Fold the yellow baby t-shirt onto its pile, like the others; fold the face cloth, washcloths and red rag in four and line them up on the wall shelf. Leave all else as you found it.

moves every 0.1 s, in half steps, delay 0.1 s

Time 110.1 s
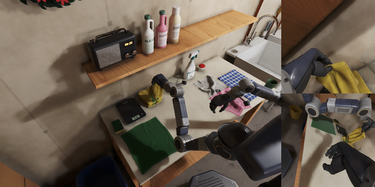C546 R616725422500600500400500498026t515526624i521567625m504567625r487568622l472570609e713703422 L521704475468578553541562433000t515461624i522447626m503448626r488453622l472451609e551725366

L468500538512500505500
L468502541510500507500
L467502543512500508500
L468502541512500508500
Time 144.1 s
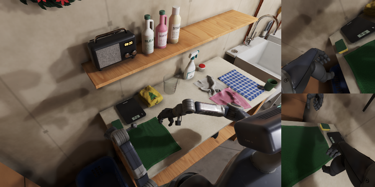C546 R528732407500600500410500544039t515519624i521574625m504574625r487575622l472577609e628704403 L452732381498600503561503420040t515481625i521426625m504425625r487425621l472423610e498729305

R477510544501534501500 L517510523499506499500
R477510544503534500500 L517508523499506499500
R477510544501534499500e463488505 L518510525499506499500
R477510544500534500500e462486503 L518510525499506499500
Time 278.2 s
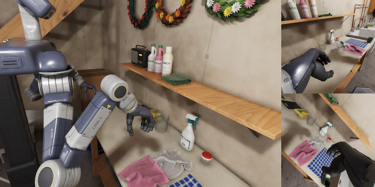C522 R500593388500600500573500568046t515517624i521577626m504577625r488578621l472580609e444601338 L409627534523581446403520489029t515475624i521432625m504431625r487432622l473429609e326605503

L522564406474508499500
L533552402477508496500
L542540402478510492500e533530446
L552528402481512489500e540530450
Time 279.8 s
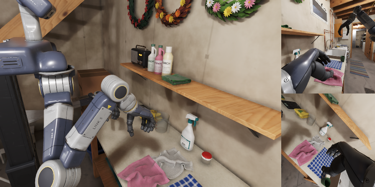C522 R500594387500600500573500568046t515517624i521577626m504577625r488578621l472580609e444601338 L457630470515560422419553525029t515475624i521432625m504431625r487432622l473429609e366625478

L536472494524516484500e544500538
L531480500527514486500e536498544
L525486511529512488500e534496547
L519492511529512491500e529494546
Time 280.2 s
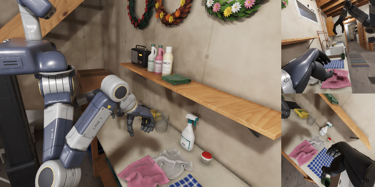C522 R500594387500600500573500568046t515517624i521577626m504577625r488578621l472580609e444601338 L467624470514574435431555547029t515475624i521432625m504431625r487432622l473429609e377625485

L514498517531512492500e525492548
L510502522531512495500e521490549
L506506524529510496500e514488549
L501510527528508498500e510486547
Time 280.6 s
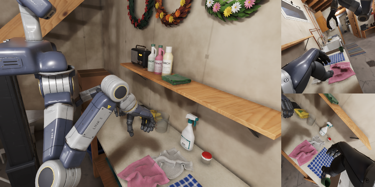C522 R500593387500600500573500568046t515517624i521577626m504577625r488578621l472580609e444601338 L470625474513587452439545565029t515475624i521432625m504431625r487432622l473429609e382623496

L498514530527508499500e505486546
L494516532526508501500e503486542
L491518532524506502500e500486540
L490518531523504504500e499486538
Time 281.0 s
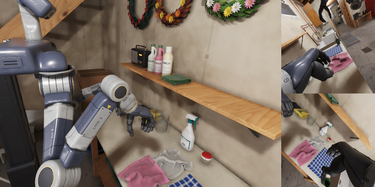C522 R500593387500600500573500568046t515517624i521577626m504577625r488578621l472580609e444601338 L470629481511595470443531576029t515475624i521432625m504431625r487432622l473429609e384620505

L490518531520504504500e499486536
L488516529517504504500e497486531
L488516527516504503500e496488526
L489514522513504503500e496490523
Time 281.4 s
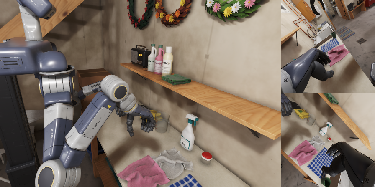C522 R500593387500600500573500568046t515517624i521577626m504577625r488578621l472580609e444601338 L468633488507598484445518581029t515475624i521432625m504431625r487432622l473429609e383618513

L489512519512504505500e497490519
L490508515510502503500e497492516
L491506511507500501500e497494510
L495504506
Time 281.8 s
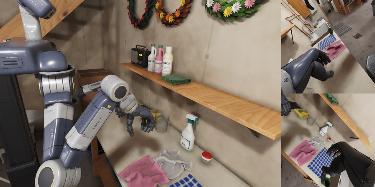C522 R500593388500600500573500568046t515517624i521577626m504577625r488578621l472580609e444601338 L467635492505599491446510584029t515475624i521432625m504431625r487432622l473429609e382616517

hold
L497500500500502500500
hold
hold
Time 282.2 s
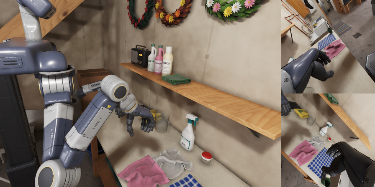C522 R500593387500600500573500568046t515517624i521577626m504577625r488578621l472580609e444601338 L466636493505600493446509584029t515475624i521432625m504431625r487432622l473429609e382615518

hold
hold
L494498500
L493498502
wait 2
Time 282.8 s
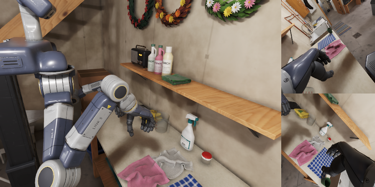C522 R500593387500600500573500568046t515517624i521577626m504577625r488578621l472580609e444601338 L466636493505600493447509584029t515475624i521432625m504431625r487432622l473429609e382615517

hold
R497502500 L500504500
R496512499e501514498 L497514500e503514503
R496526499e501528498 L497526500e502528504
R497536500e503538500 L497536500e502538501
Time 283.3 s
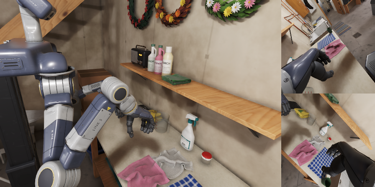C522 R500596387500600500573500568046t515517624i521577626m504577625r488578621l472580609e443602338 L466639493505600493447509584029t515475624i521432625m504431625r487432622l473429609e381616517

R499546502e496546505 L497546500e500542497
R497550500e495550506 L497550500e498544496
R496544499e499544502 L497544500e500542500
R497542500e500542500 L497542500e502542501
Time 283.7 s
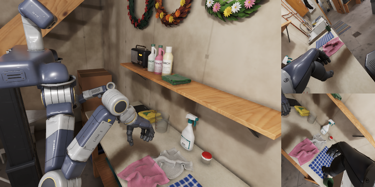C522 R500606387500600500573500568046t515517624i521577626m504577625r488578621l472580609e443612339 L466649493505600492447509584029t515475624i521432625m504431625r487432622l473429609e381626517

R497542500e500542500 L497542500e502542501
R497540500e502542501 L497542500e502542501
R497540500e503540500 L497540500e502540501
R497540500e503540500 L497538500e502540501
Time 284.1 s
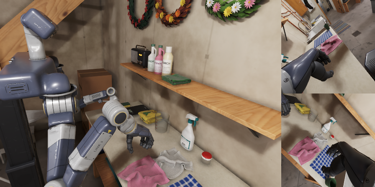C522 R500615387500600500573500568046t515517624i521577626m504577625r488578621l472580609e442621339 L466658493505600493447509584029t515475624i521432625m504431625r487432622l473429609e381635517

R497538500e501540498 L497538500e502540501
R497536500e504538498 L497536500e502540501
R497540500e502540501 L497540500e502540501
R497538500e501540498 L497540500e502540501
